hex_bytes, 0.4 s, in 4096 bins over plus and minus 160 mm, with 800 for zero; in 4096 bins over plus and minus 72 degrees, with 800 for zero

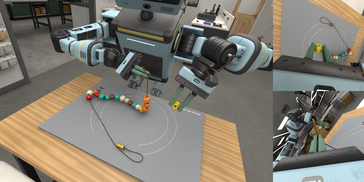R 70 273 525, 75 -1 -66, -50 64 -58, 4. L 173 310 395, -39 91 -14, -87 -31 39, 26. Base. Camera 475, 6 56 83, 99 -11 0

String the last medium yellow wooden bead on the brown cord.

7D77DB8A4800800800FFC7EBC8558A6CA99EA37FF6800800800
